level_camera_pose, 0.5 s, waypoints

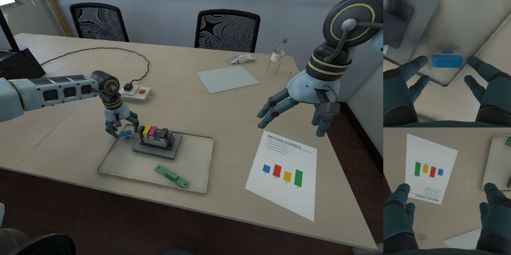R 242 293 278, 0 100 0, -98 0 20, 112, tips 19 -66 131, 19 66 131, -19 66 131, -19 -66 131. L -274 513 446, 0 100 0, -94 0 -35, 60, tips 19 38 131, 19 -38 130, -19 -39 131, -19 38 131. Base. Camera 554, 0 75 67, 100 0 0
R560573319500600500402500520112t500500500i500500500m500500500r500500500 L431628361500600500406500465060t500500500i500500500m500500500r500500500 B500500500

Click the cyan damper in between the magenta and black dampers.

L431629361499600500406500465038t500488500i500512500m500512500r500488500
